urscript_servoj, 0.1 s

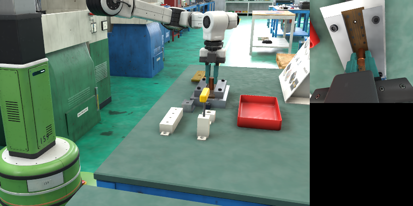R joints -60 77 91 106 -77 -93 43, 751 39 76, 0 0 -100, -100 -2 0, 19. Torso joints 393. Base. Camera 911 -1238 398, -28 91 -31, 96 29 -1
servoj([-1.0490, 1.3445, 1.5819, 1.8578, -1.3494, -1.6248, 0.7425])
rq_move(203)
set_torso([0.393])
set_base([0.000, 0.000, 0.0000])

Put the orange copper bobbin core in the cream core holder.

servoj([-1.0485, 1.3533, 1.5687, 1.8619, -1.3615, -1.6343, 0.7402])
rq_move(255)
set_base([0.000, 0.000, -0.0001])
